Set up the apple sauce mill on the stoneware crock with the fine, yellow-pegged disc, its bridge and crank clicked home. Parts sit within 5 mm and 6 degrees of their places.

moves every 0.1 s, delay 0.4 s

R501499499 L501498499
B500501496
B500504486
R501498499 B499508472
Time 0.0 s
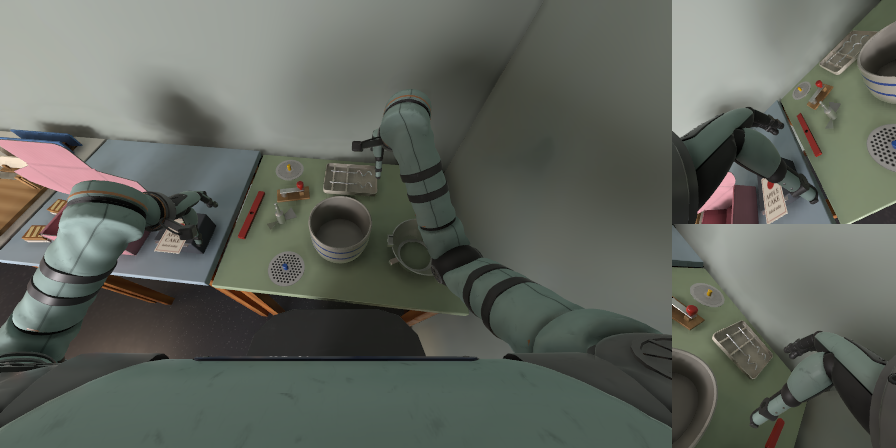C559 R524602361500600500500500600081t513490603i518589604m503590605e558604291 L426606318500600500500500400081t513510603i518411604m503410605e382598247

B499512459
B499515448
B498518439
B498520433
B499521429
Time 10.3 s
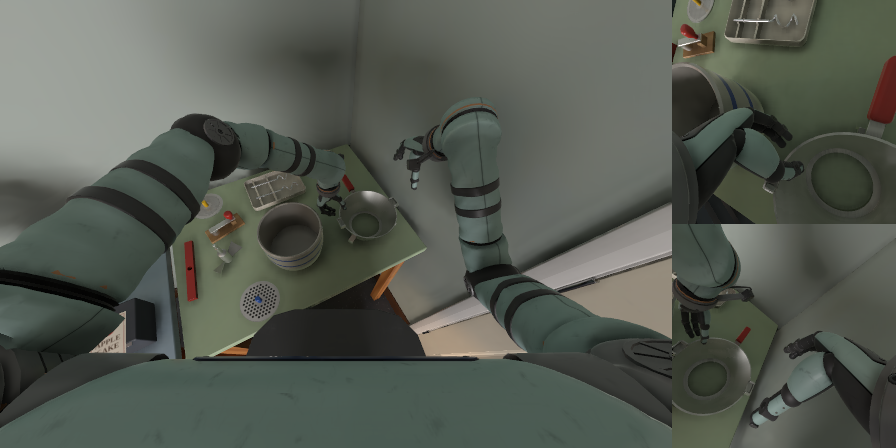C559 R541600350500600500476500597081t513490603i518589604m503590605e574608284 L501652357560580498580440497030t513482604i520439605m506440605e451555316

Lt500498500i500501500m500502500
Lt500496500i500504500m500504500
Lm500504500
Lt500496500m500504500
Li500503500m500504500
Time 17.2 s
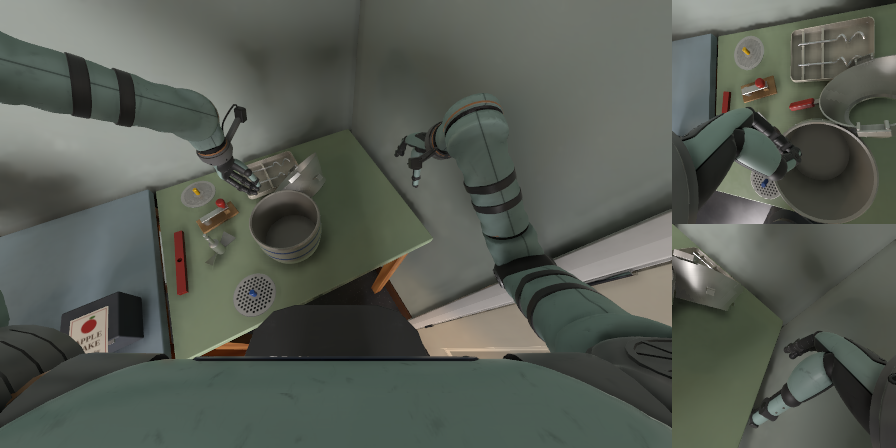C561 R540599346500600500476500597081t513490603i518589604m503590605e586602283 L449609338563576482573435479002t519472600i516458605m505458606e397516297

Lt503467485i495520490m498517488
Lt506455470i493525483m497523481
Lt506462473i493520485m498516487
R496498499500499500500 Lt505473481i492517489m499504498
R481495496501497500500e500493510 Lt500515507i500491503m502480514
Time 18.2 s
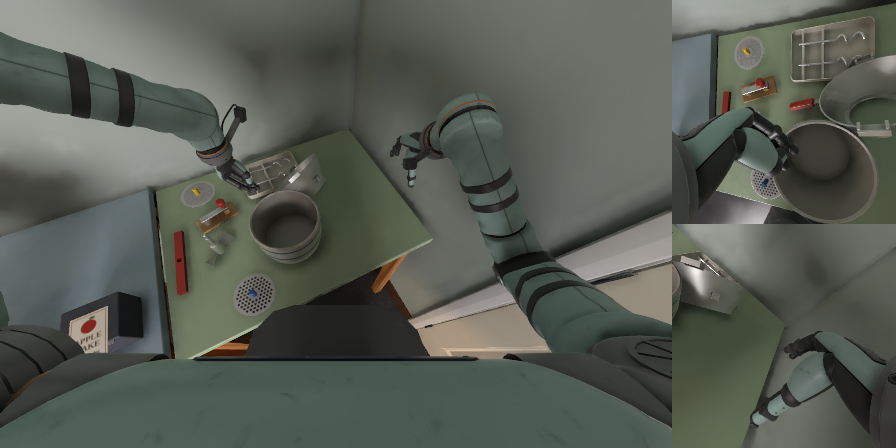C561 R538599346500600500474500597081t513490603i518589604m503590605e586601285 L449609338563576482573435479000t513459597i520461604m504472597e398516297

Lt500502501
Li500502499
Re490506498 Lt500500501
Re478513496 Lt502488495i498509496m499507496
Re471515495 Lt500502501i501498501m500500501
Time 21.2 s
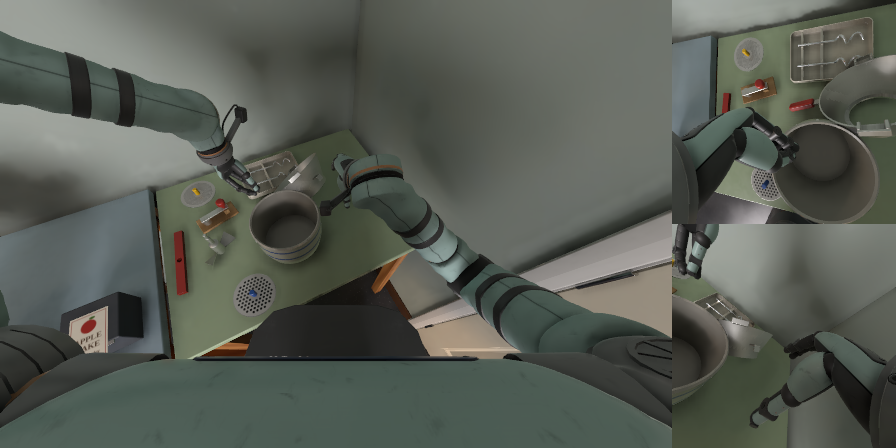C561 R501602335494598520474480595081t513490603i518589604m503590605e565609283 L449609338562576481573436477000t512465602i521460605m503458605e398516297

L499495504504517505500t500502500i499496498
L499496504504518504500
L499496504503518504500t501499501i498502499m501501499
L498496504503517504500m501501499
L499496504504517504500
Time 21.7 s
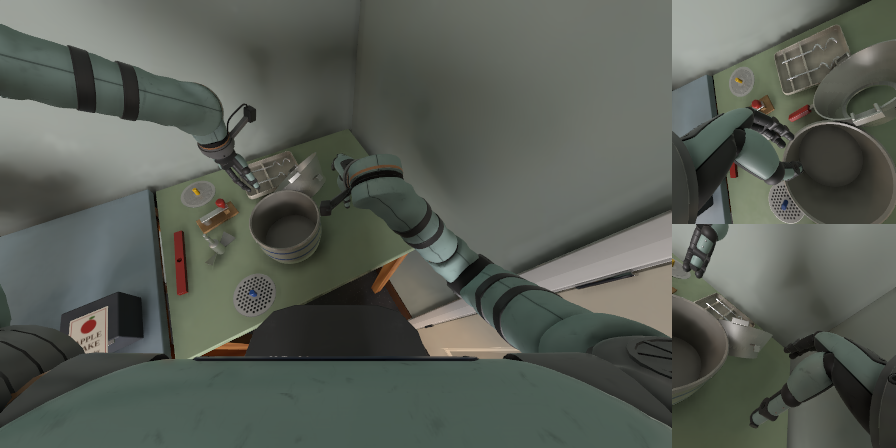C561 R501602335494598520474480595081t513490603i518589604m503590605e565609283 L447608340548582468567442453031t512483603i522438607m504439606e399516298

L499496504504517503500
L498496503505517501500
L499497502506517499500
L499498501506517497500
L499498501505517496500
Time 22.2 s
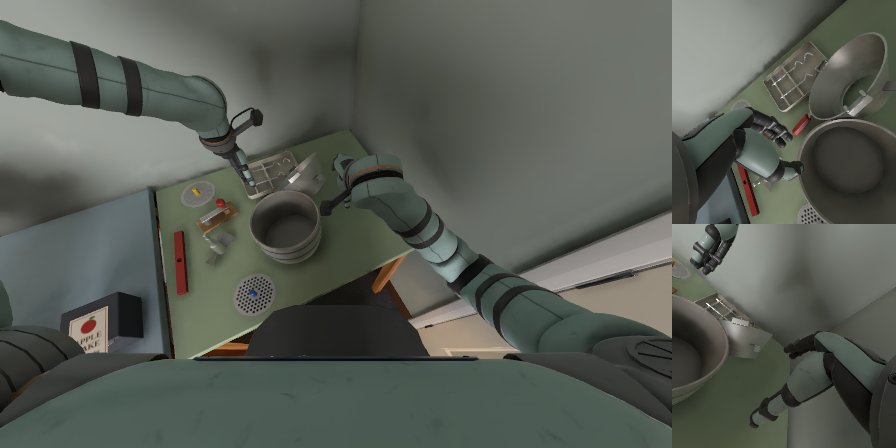C561 R501602335494598520474480595081t513490603i518589604m503590605e565609283 L446607343530587461550451429030t513482604i520440606m505440605e399517298

L499498501505517496500
L499498502506517495500
L499498502506517495500
L498498502506517496500
L498498502506517496500
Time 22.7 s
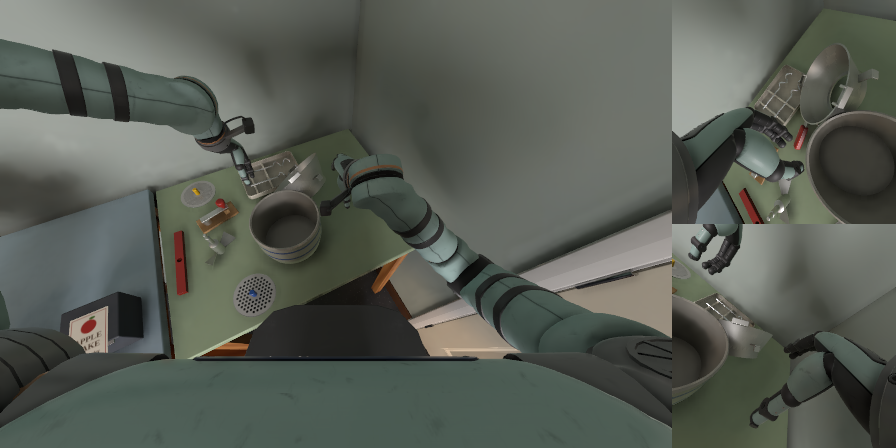C561 R501602335494598520474480594081t513490603i518589604m503590605e565609283 L444606344520590461522457412029t513482604i520440606m505440605e394520296

L499498502505517496500
L498498502505517496500
L498499502506517496500
L498499503506517496500
L498498503506517496500
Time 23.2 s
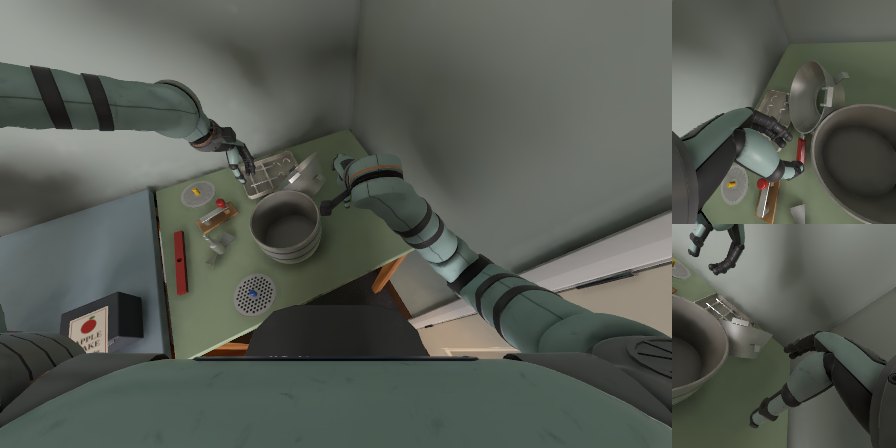C561 R502602335494598520474480595081t513490603i518589604m503590605e565609283 L443606346516593466488467406029t513482604i520440606m505440605e388524291

L499498502506517496500
L498498502505517496500
L498498502505517496500
L498498503506517496500
L498498503506517496500e498513500
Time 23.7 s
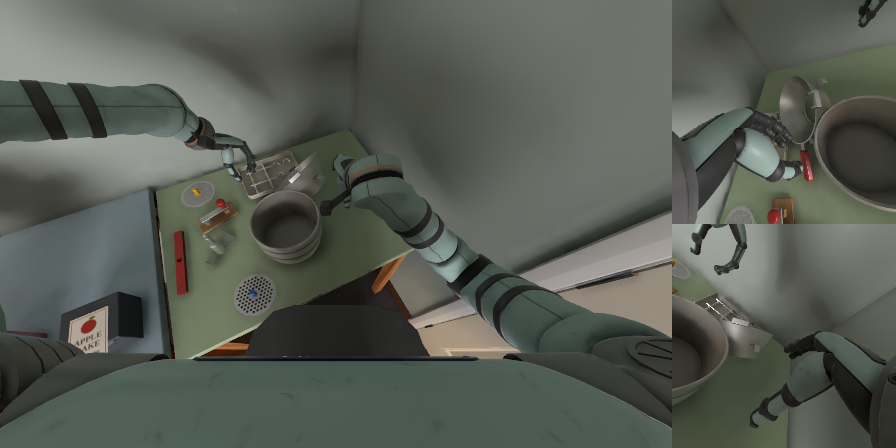C561 R502602335494598520474480595081t513490603i518589604m503590605e565609283 L441606349512595471456479413029t513482604i520440606m505440605e383530288

L498499502506517496500
L498499502506517496500
L498498502506518496500
L498499502505518496500
L498499503505517496500
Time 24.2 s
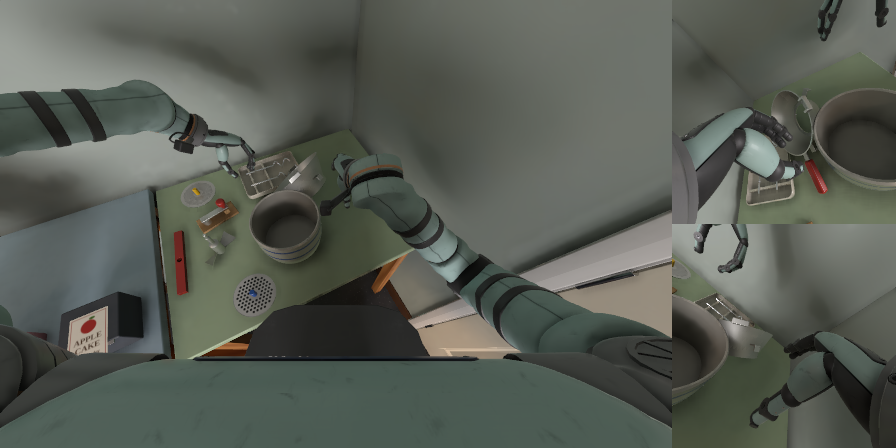C561 R502602335494598520474480595081t513490603i518589604m503590605e565609283 L440606351511597477429492430029t513482604i520440606m505440605e381537287

L498499503506517496500
L498498502506517496500
L498498502506517496500e506521506
L498499503506517496500e508526506
L498499503505517497500e511525508
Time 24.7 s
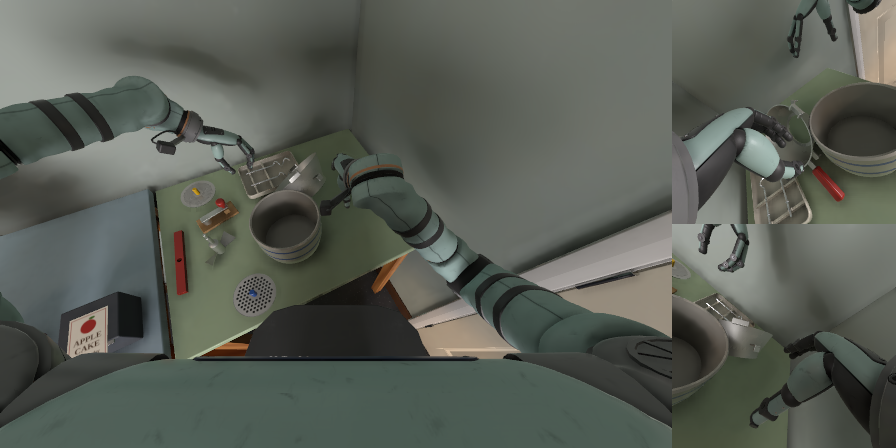C561 R502602335494598520474480595081t513490603i518589604m503590605e565609283 L438606353513598484410505457029t513482604i520440606m505440605e381545288

L498498502505517497500e512522508
L498499502506517496500e513520509
L498499503506516496500e515516510
L498498502505515497500e516513511
L499498501504512498500
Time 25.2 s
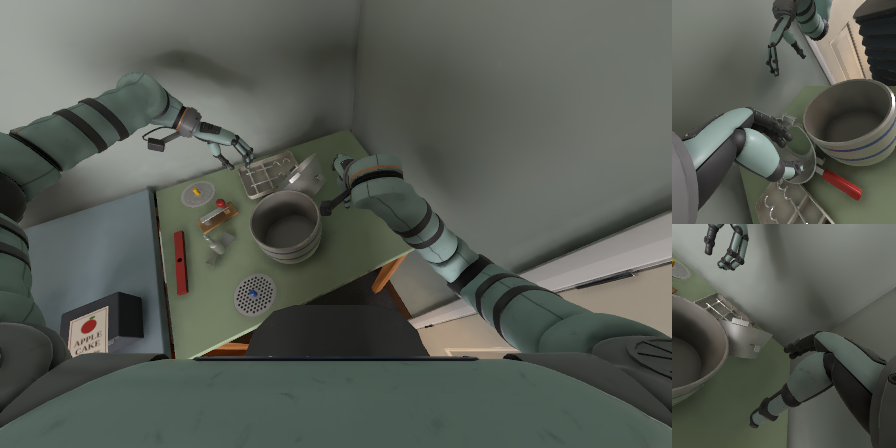C561 R502602335495598520474480595081t513490603i518589604m503590605e565609283 L436606355516598490402515490029t513482604i520440606m505440605e385556291

L500499500503508499500e510508507
L500498500501504500500
hold
L501498499500500500500
hold
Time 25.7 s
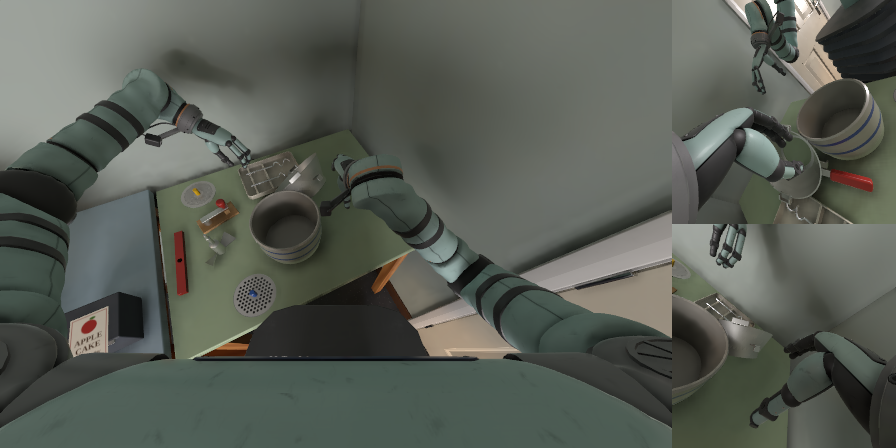C561 R502602335495598520474480595081t513490603i518589604m503590605e565609283 L435606357520598494404521518029t513482604i520440606m505440605e391564295

B500500497
B500500486
B500500469
B500500453
L502498499 B500500442
B500500438
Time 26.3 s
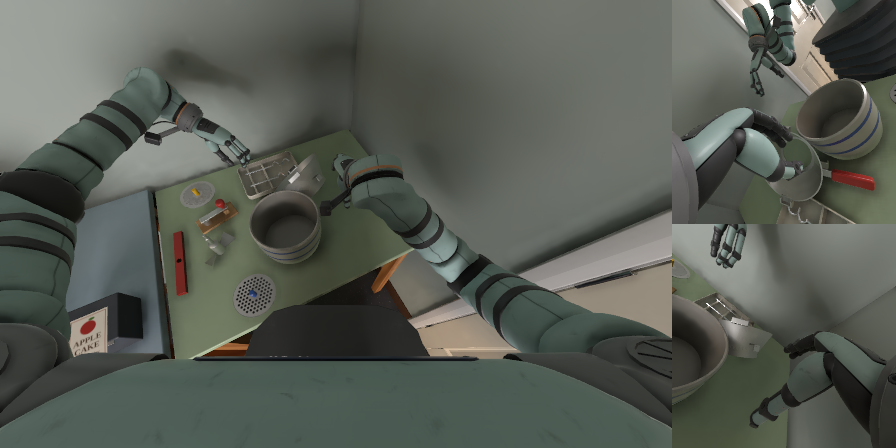C561 R502602335495598520474480594081t513490603i518589604m503590605e565609283 L435606357521598494404522520029t513482604i520440606m505440605e392565296

B500500440
B500500448
B500500463
L499499499 B500500499
hold
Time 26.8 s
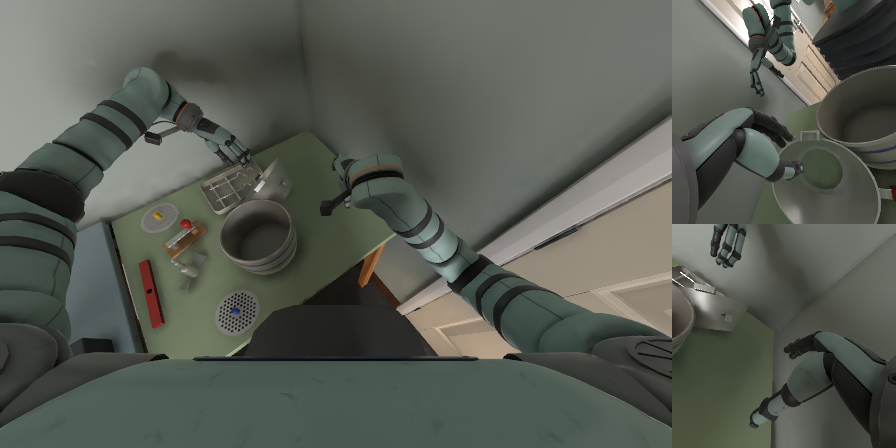C561 R502602335494598519474480595081t513490603i518589604m503590605e564609284 L435606357521598494404521520029t513482604i520440606m505440605e391565294

hold
hold
R501499500
hold
hold
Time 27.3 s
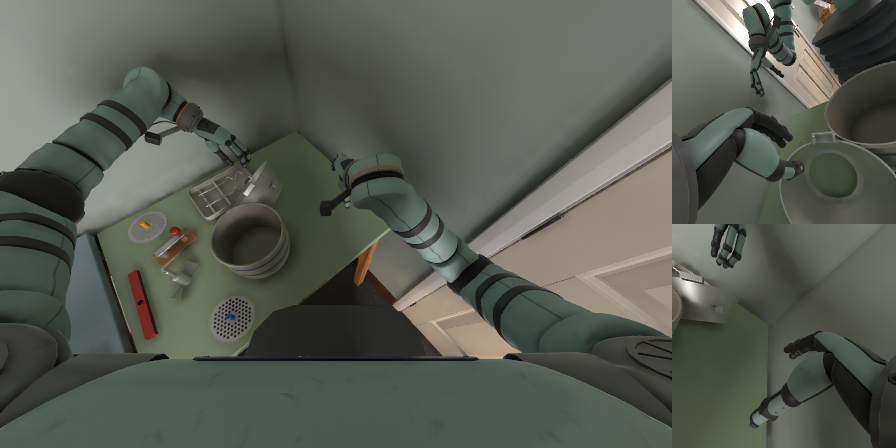C561 R502602335494598520474480594081t513490603i518589604m503590605e565609283 L435606357521598494404522520029t513482604i520440606m505440605e393565297

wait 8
L510503502500502500500
L520508505500503500500e520511512
L523513506500503501500e524514512
L522517504500503501500e521511510
L517519500
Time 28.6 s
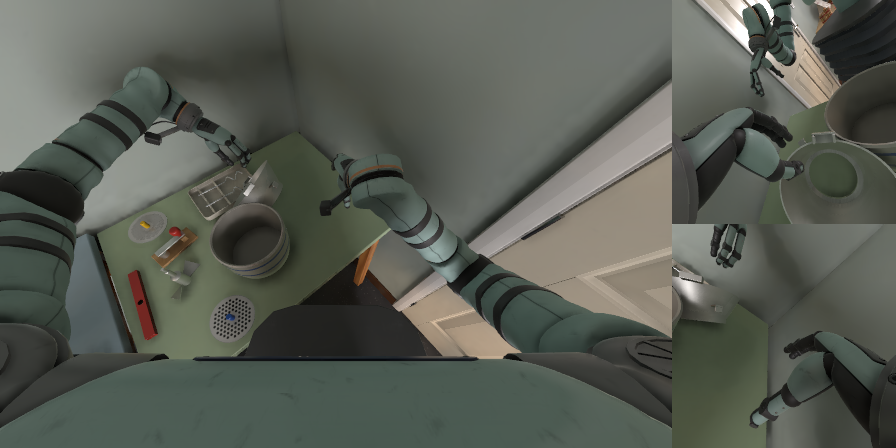C561 R502602335494598520474480595081t513490603i518589604m503590605e565609283 L435606357521598494404522520029t513482604i520440606m505440605e393565296

L513520496
L509518495
L508515496
L505508498
hold
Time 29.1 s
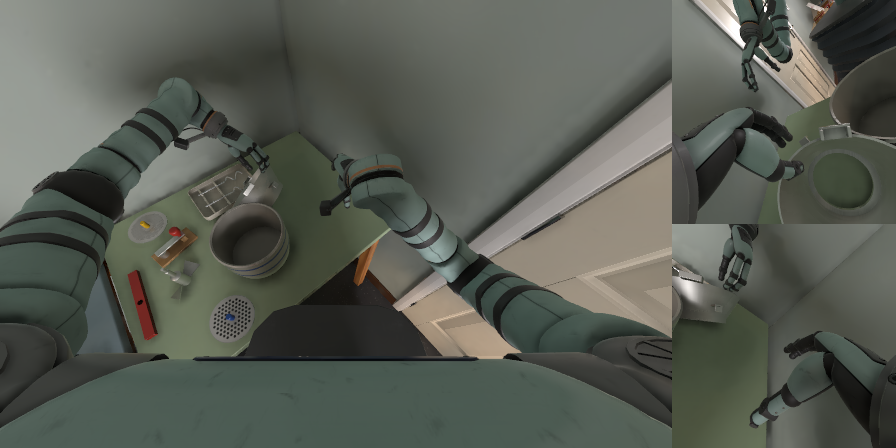C561 R501602335494598519474480595081t513490603i518589604m503590605e565609283 L445615360520598492406521525029t513482604i520440606m505440605e402571301

hold
L501498498t500498500i500504500m500503500
Lt500496500i500506500m500505500
Lt500496500i500506500
Lt500496500i500507499m500505500
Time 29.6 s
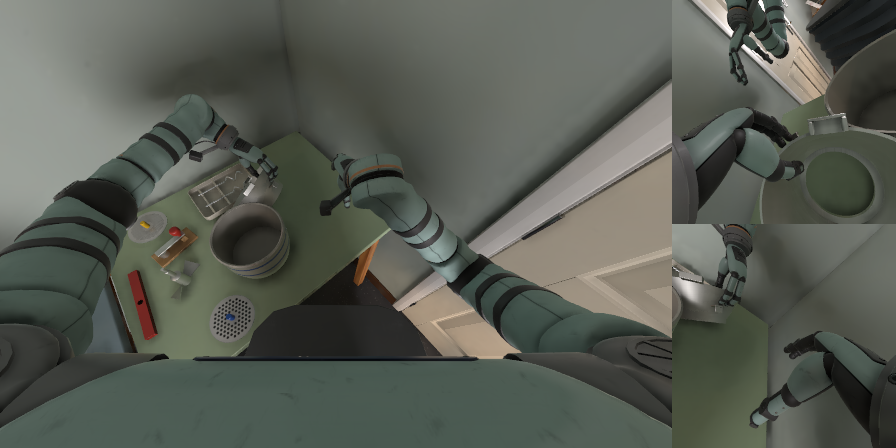C561 R501602335494598520474480595081t513490603i518589604m503590605e565609283 L448622359520598492405521525029t513482604i520440606m505440605e404575300

Lt500496500i500507499m500505500
Lt500496500i500506500m500505500
Lt500496500i500504500m500505500
Lt500496500i500504500m500505500
Lt500496500i500505500m500505500
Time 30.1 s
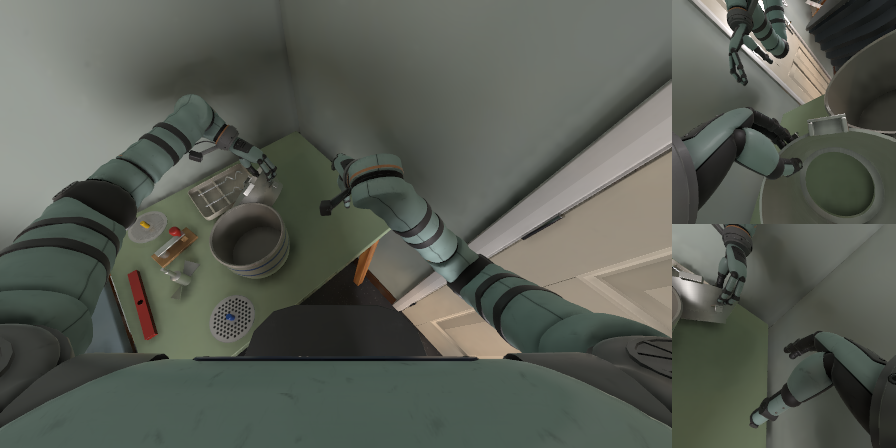C561 R501602335494598520474480595081t513490603i518589604m503590605e565609283 L448622359520598492405521525018t513477604i520447605m505445605e404575300

Lt500496500i500505500m500505500
Lt500495500i500505500m500505500
Lt500495500i500502500m500505500
Lt500495500
Lt501490496i498507497m499505497
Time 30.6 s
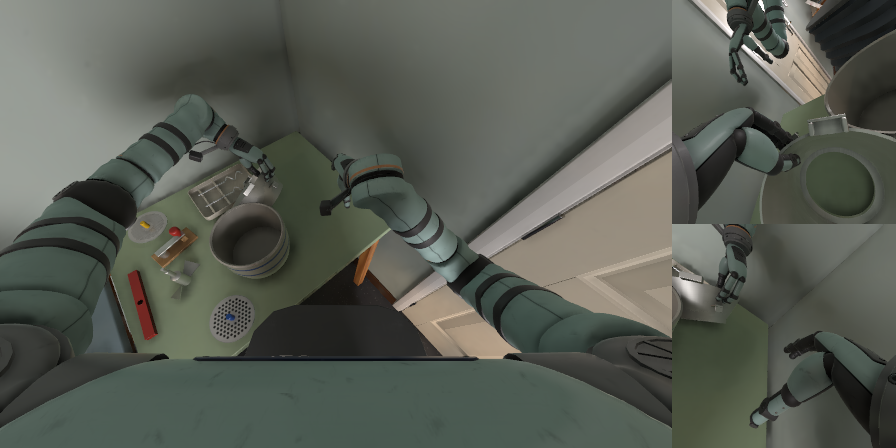C561 R501602335494598520474480595081t513490603i518589604m503590605e565609283 L448622359520598492405521525005t513472604i520454606m505453605e404575300

Lt504470484i495517492m498514491
Lt508456466i492524485m497522483
Lt509454459i491526482m497523481
Lt510453459i490526482m497524481
Li490526483
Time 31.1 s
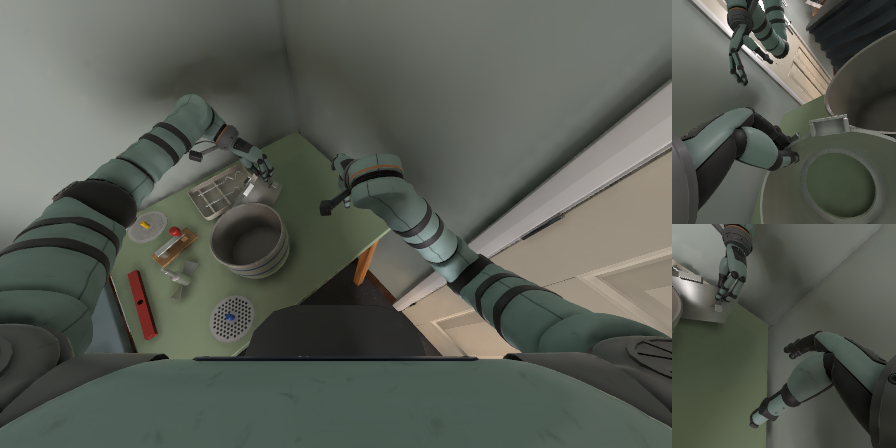C561 R501602335494598520474480595081t513490603i518589604m503590605e565609283 L448621359520598492405521525000t513468605i520458605m505457605e404575300

L502495501501501500500t510455460
L503491503502501500500
L506490504502500503500
L508493504503500507500
L512496505504501510500
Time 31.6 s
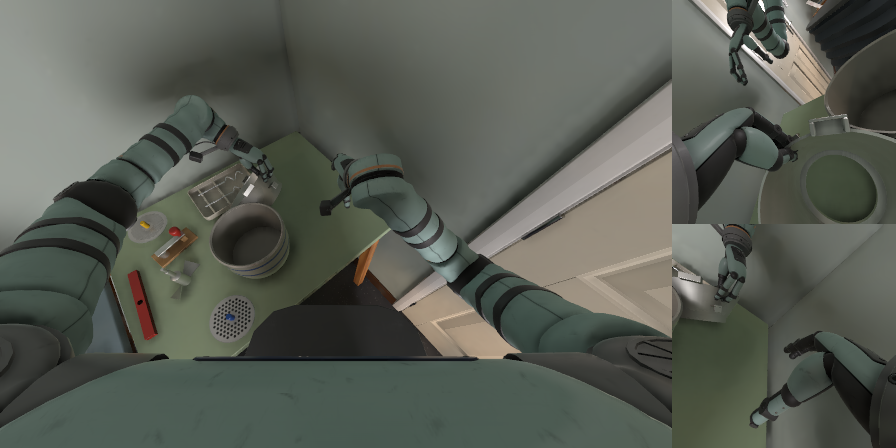C561 R501602335494598520474480595081t513490603i518589604m503590605e565609283 L448622359520598492406522525000t513466604i520459605m505458605e404575300

L517499507504501513500
L520502508504500515500
L520504506505500516500
L520507504505500516500
L520510503505500517500
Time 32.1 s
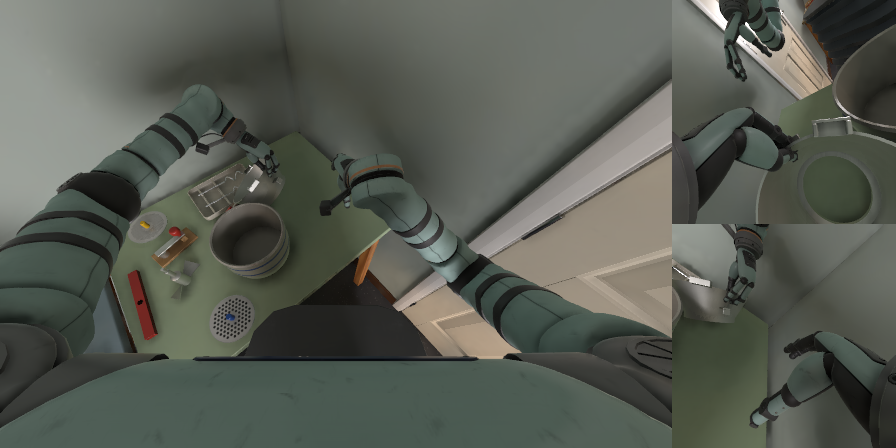C561 R501602335494598520474480595081t513490603i518589604m503590605e565609283 L452620362510599497404510527000t513467604i520459605m505458605e406573302

L520511502505501518500
L519512501505501518500
L518514500506500518500
L517516499506500518500
L516517498505501518500
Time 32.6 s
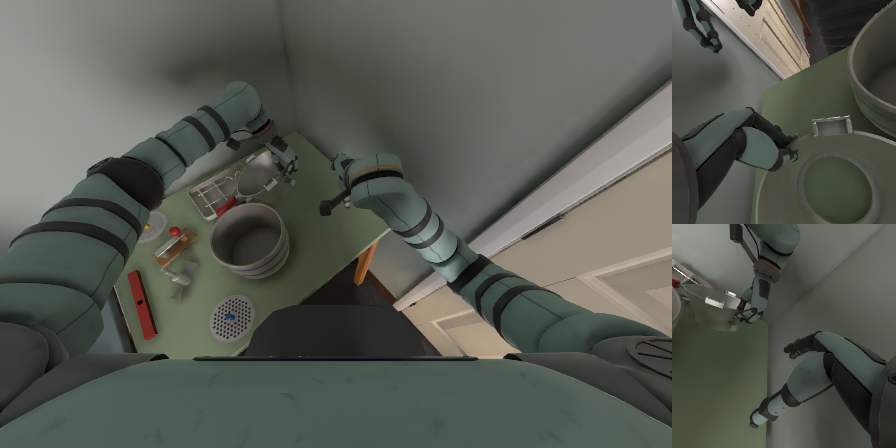C561 R501602335494598520474480595081t513490603i518589604m503590605e565609283 L462626366480598505406480527000t513466604i520459605m505458605e416570308

L515517499505501518500
L513514499505500516500
L509510498504500512500
L506505497503500508500
L503501498502500505500
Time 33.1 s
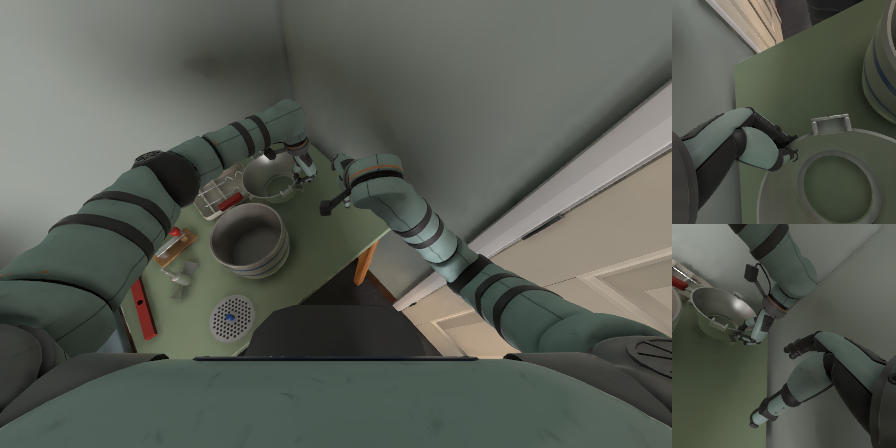C561 R501602335494598520474480595081t513490603i518589604m503590605e565609283 L470635366451586515418448525000t513466604i520459605m505458605e430571311

L501499498
hold
L500498498500500502500
hold
Lt509454460i489527481
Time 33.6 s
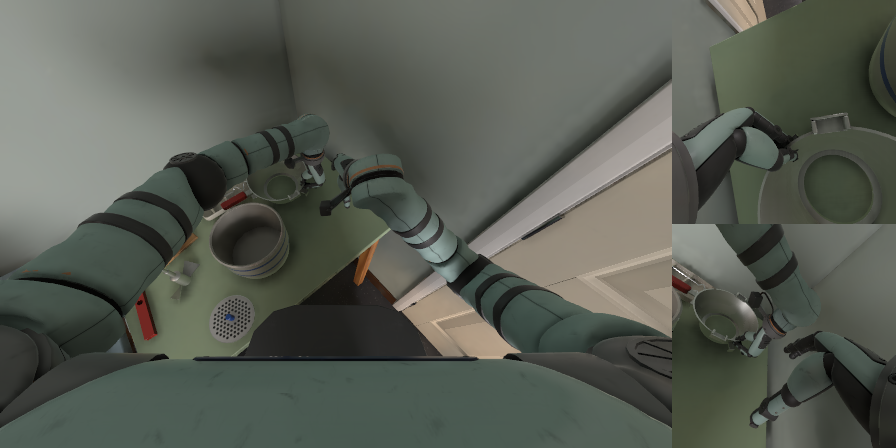C561 R501602335494598520474480595081t513490603i518589604m503590605e565609283 L473640367438576519427435522000t513466604i520459605m505458605e441572311

L500490499
L500476499498499501500
L500465499497498501500
L499460500497498500500
L500458500496498500500e499477505
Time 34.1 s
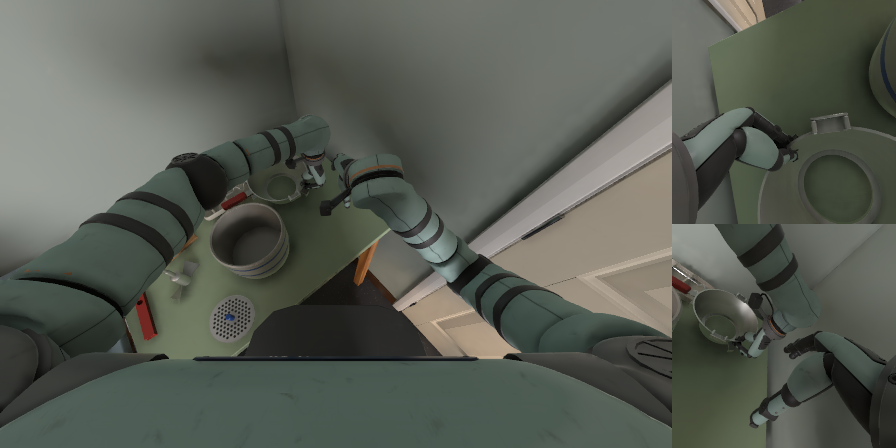C561 R501602335494598520474480595081t513490603i518589604m503590605e565609283 L473640366438576519427435522000t513466604i521459605m505458605e441572311

L500457500496498500500e502476505
L499458498496498500500e499477503
L498459494496498500500
L497464485496495500500
L494473475498489501500
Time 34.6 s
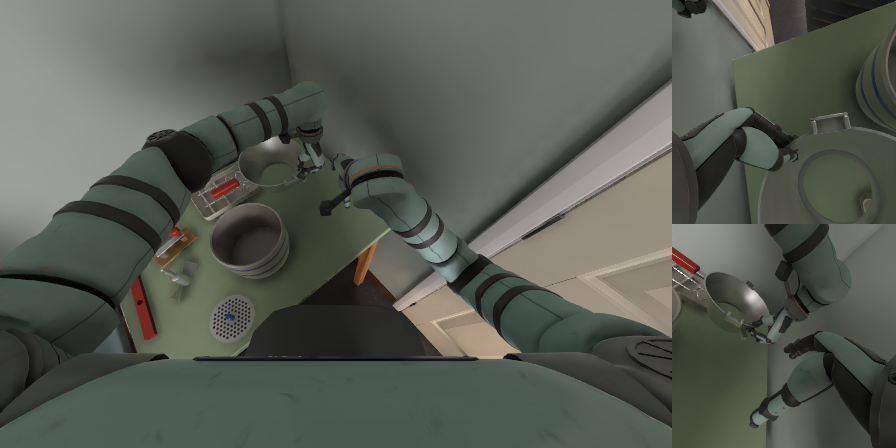C561 R501602335494598520474480595081t513490603i518589604m503590605e565609283 L473621367439578512425438523000t513466604i521459605m505458605e438563314

L491483466499486502500
L489492459499486501500
L489498457499486501500
L489499457499486501500
L489500456499486501500
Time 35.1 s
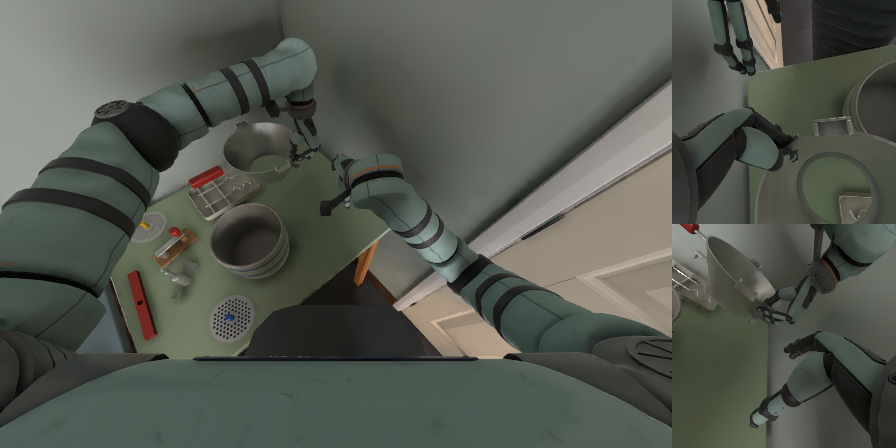C561 R501602335494598520474480595081t513490603i518589604m503590605e565609283 L471604359440580501421440517000t513466604i520459605m505458605e430553315

L489500456499486502500
L491501462499487502500
L493504470499489501500
L496508480498492501500
L498513489
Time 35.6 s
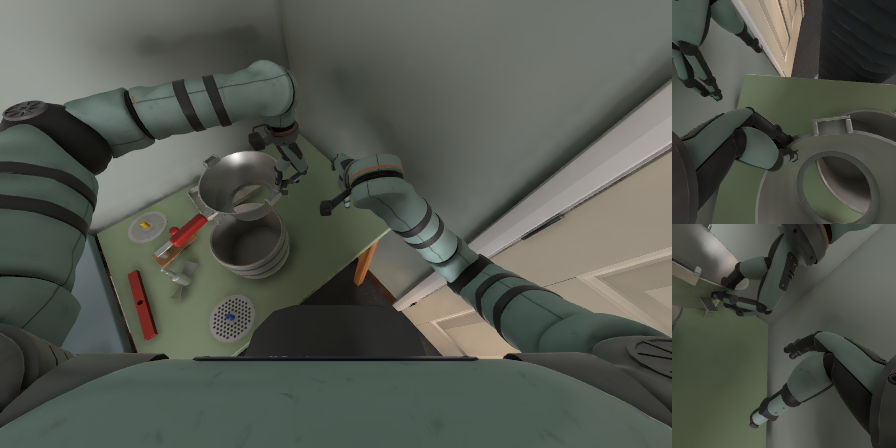C561 R501602335494598520474480595081t513490603i518589604m503590605e565609283 L465604336442580486419441496000t513467604i520459605m505458605e410550310

L500512494
L501506496
L501501498
hold
hold
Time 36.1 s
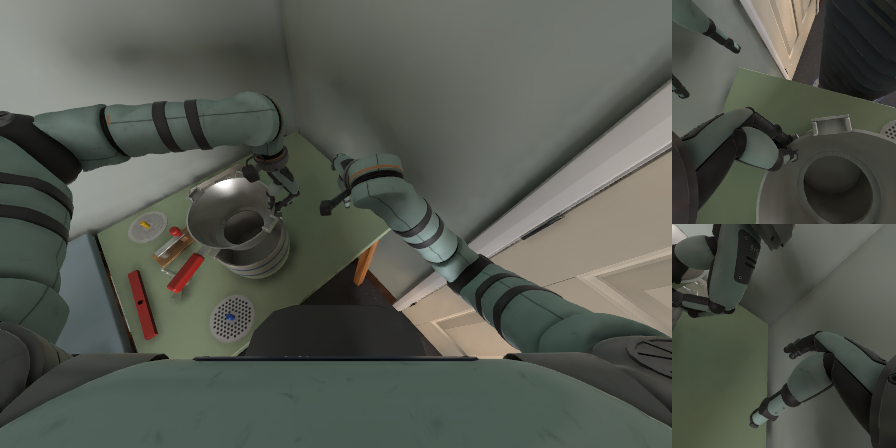C561 R502602335494598520474480595081t513490603i518589604m503590605e565609283 L462609324444580478421441486000t513467604i521459605m505458605e402551305

hold
hold
hold
L502498498
hold
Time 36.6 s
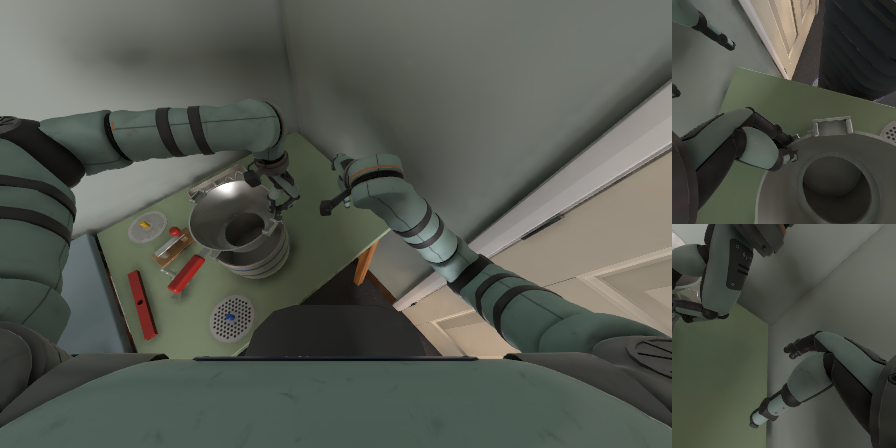C561 R501602335494598520474480595081t513490603i518589604m503590605e565609283 L462611324444580477421441486000t513466604i521459605m505458605e401552305

hold
hold
L501505497501500501500
L502511495502500501500
L502512496
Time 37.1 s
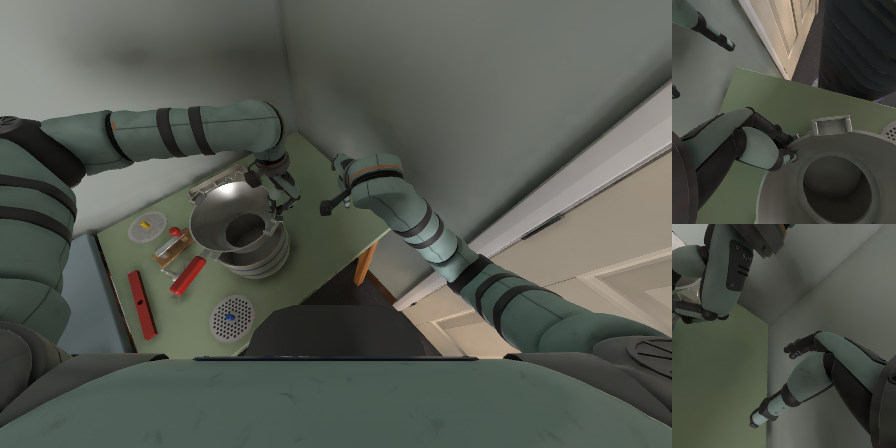C561 R501602335494598520474480595081t513490603i518589604m503590605e565609283 L463611324444580477421441486000t513466604i521459605m505458605e401552305

L501511498
L500510498
L500509499
L501507499
L501506499
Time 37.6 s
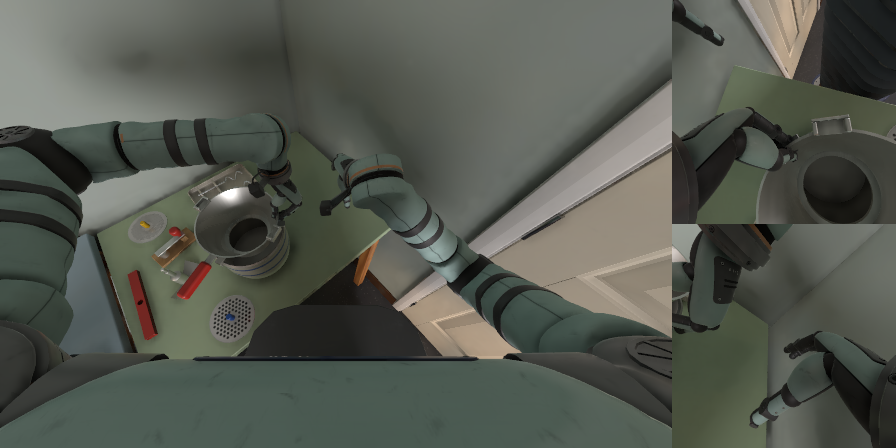C561 R501602335494598520474480595081t513490603i518589604m503590605e565609283 L463616323445581479420441485000t513466604i521459605m505458605e401555305

L501505499
L501503499
hold
L500499498
hold
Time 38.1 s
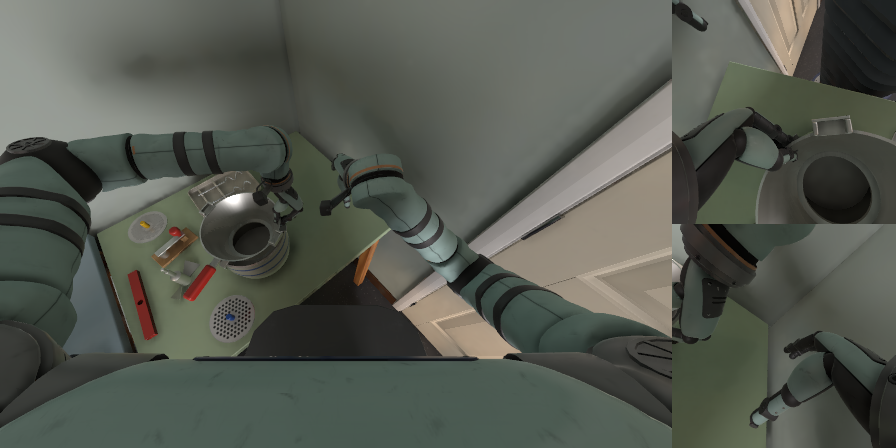C561 R501602335494598520474480595081t513490603i518589604m503590605e565609283 L463622323445581479420441485000t513466604i521459605m505458605e402559304

hold
L500500499500500500500t507460472i492522487m498519487
Lt502485494i497508497m499507497
Lt500501500i500499500m500499500
Lt500501500i500499500m500498500
Lt500501499i500497500m501497500
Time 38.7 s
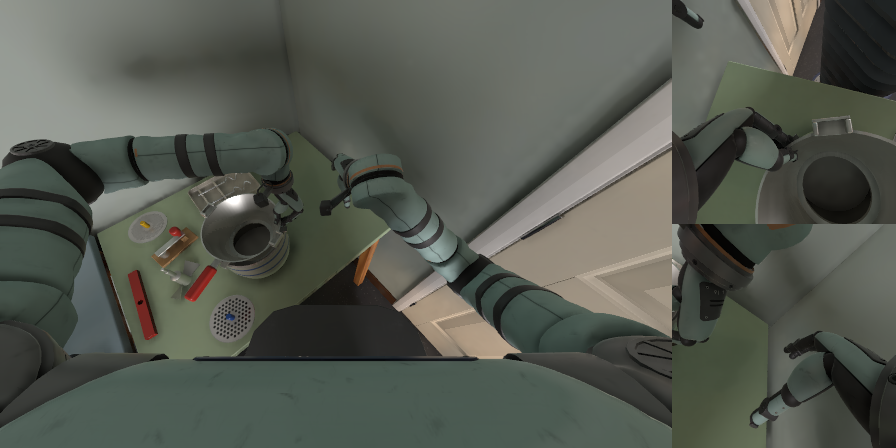C561 R501602335494598520474480595081t513490603i518589604m503590605e565609283 L463622323445581479420442484000t513467604i520459605m505458605e402560304

Lt500501499i501494501m500497500
Lt500503499i501490500m500494500
Lt500509500i501487498m500489500
Li500486499m500490501
Lt500504501i500492500
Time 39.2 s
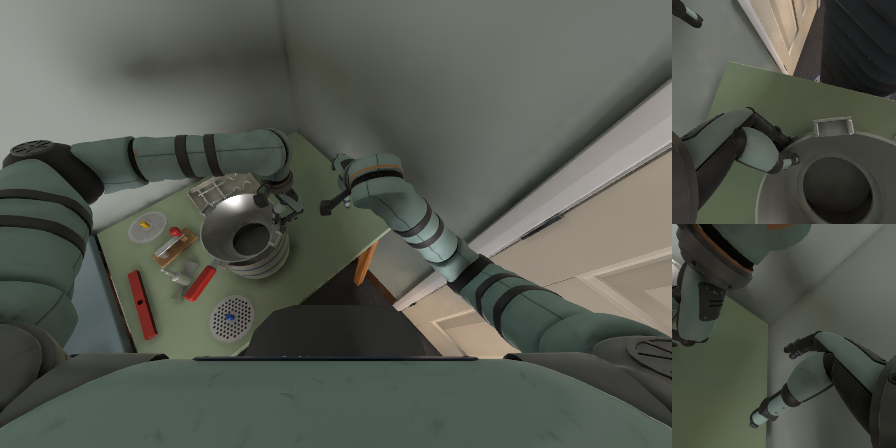C561 R501602335494598520474480595081t513490603i518589604m503590605e565609283 L463623323445581479420442484001t512471604i520459605m505456605e401560304

L502497499
L506487500
L510474501
L510465501
L508459500
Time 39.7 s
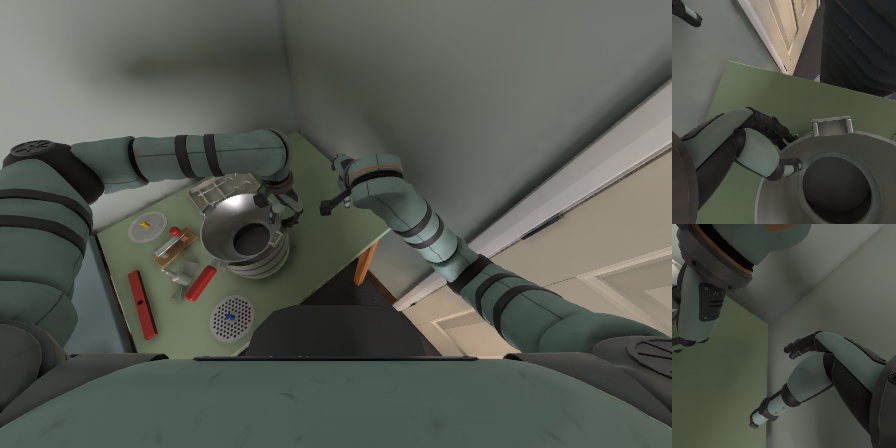C561 R501602335494598520474480595081t513490603i518589604m503590605e565609283 L463623323445581479420441485021t512478604i521444605m505445605e402560304

L504453500
L501451499
L500458499e501475500
L501469499e502483500
L500483499e501492500
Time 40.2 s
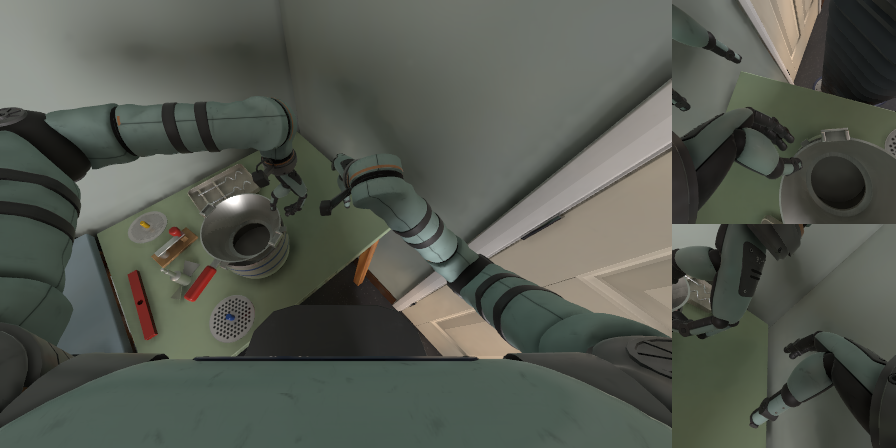C561 R501602335494598520474480595081t513490603i518589604m503590605e565609283 L467606323445581480420442484021t512477605i520444605m505444605e404550307

hold
hold
hold
L501499499 B500500501
B500500510
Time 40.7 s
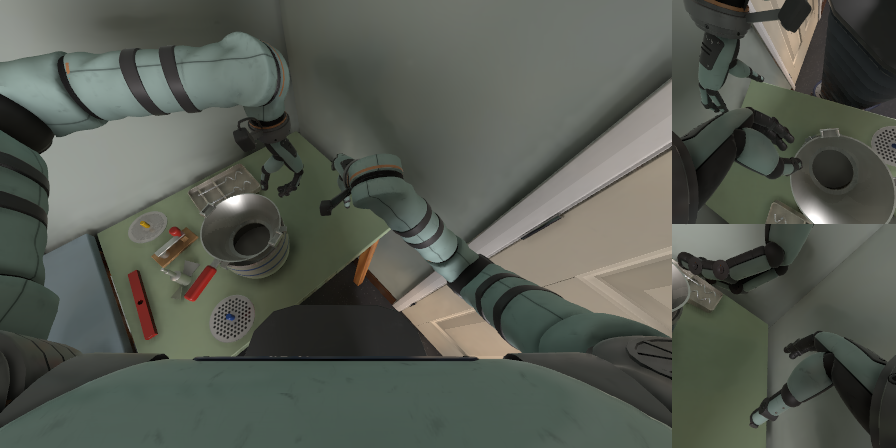C561 R501602335494598520474480595081t513490603i518589604m503590605e565609283 L467590323445581479420442484021t512477605i520444605m505444605e404538307

B500500526
B500500543
B500500555
B500500560
B500500558
B500500550
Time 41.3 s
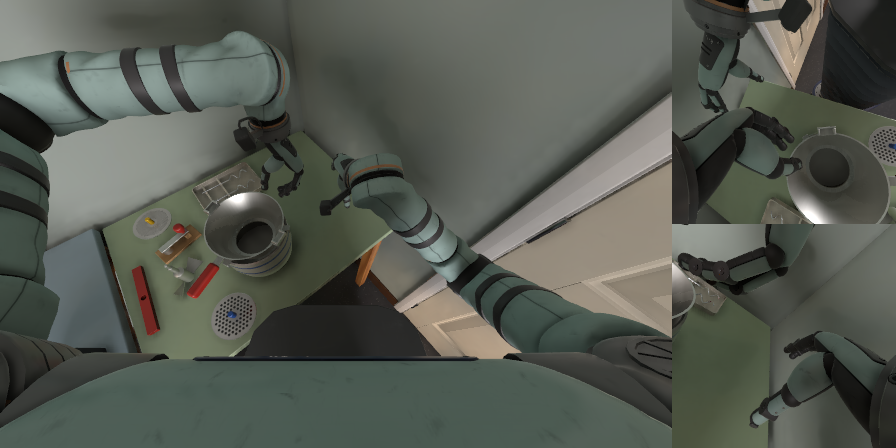C561 R501602335494598520474480595081t513490603i518589604m503590605e565609283 L467590323445581479421441485021t512477605i520444605m505444605e404538307

B500500536
B500500518
hold
hold
hold
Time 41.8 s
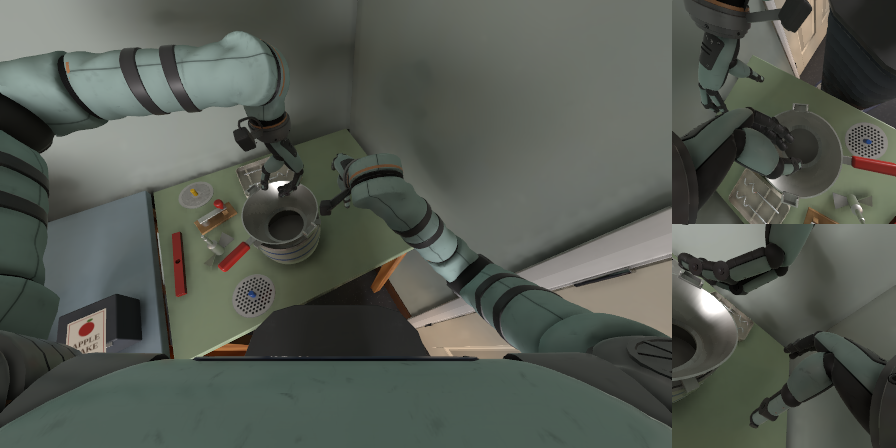C561 R502602335495598520474480595081t513490603i518589604m503590605e565609283 L467590323445581479420442485021t512477605i520444605m505444605e404538307

hold
hold
L488498506501495498500t500503500i500497500m500496500
L475498515503490497500i500496500
L464499521504487495500t500503500
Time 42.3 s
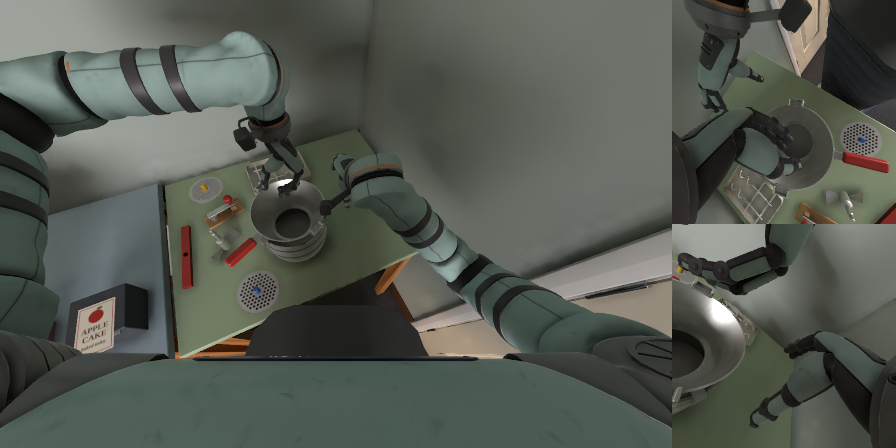C561 R501602335494598520474480595081t513490603i518589604m503590605e565609283 L467590323445581479420441485021t512477605i520444605m505444605e404538307

L458498525504484494500
L456498527504483494500
L456498527505483495500
L457500526505483495500
L458502526505483495500
